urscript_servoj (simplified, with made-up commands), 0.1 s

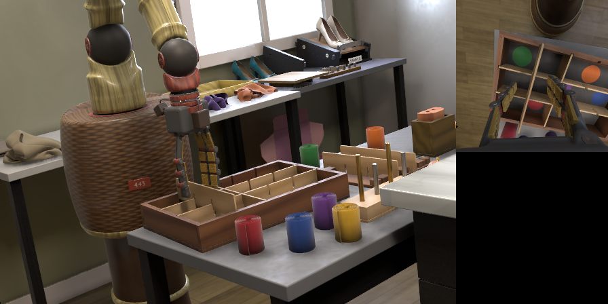R joints -8 14 50 77 0 39 -27, 596 84 95, 0 0 -100, -58 81 0, 73. Torso joints 283. Camera 2051 -202 498, -95 24 -23, 27 95 -14
servoj([-0.1455, 0.2487, 0.8723, 1.3413, 0.0031, 0.6742, -0.4776])
rq_move(114)
set_torso([0.283])

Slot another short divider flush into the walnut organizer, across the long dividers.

servoj([-0.1488, 0.2547, 0.8619, 1.3334, 0.0013, 0.6878, -0.6395])
rq_move(45)
